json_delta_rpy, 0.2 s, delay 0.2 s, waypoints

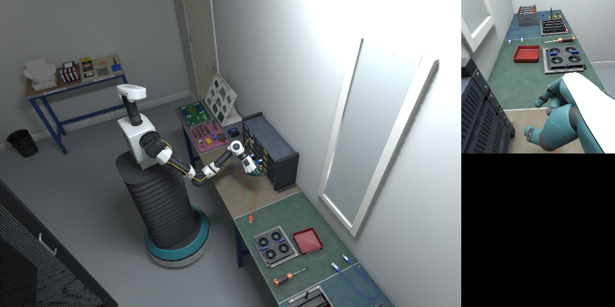R 516 -516 189, 57 -29 -76, -47 -88 -1, 20, tips 15 23 124, 15 71 125, 6 43 74, -10 40 66, -22 39 59. Base. Camera -241 -1477 1564, 36 62 -70, 83 -55 -6

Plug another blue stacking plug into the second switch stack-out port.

{"arm": {"position": {"x": -1.1, "y": -1.7, "z": 0.0}, "rotation": {"roll": 0.0, "pitch": 0.1, "yaw": 0.1}, "thumb": {"thumb_x": -0.2, "thumb_y": 0.7, "thumb_z": 0.0}, "index": {"index_x": -0.1, "index_y": 0.5, "index_z": 0.0}, "middle": {"middle_x": 0.0, "middle_y": 0.5, "middle_z": -0.5}, "ring": {"ring_x": 0.0, "ring_y": 0.9, "ring_z": -0.1}, "little": {"little_x": 0.1, "little_y": 0.1, "little_z": 0.0}}, "base": {"forward": 2.1, "left": 17.4, "turn_left": -0.1}}
